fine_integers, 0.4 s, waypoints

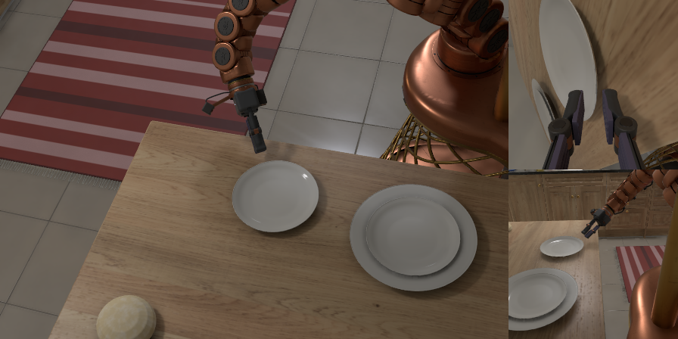R 488 368 46, -45 70 -56, 30 -47 -83, 18. Camera 49 1401 1447, 25 -55 -80, -95 -28 -10
48824,36776,4623,-20920,-6143,3283,1790

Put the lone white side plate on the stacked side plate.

46944,39572,2276,-20619,-6089,3320,1790
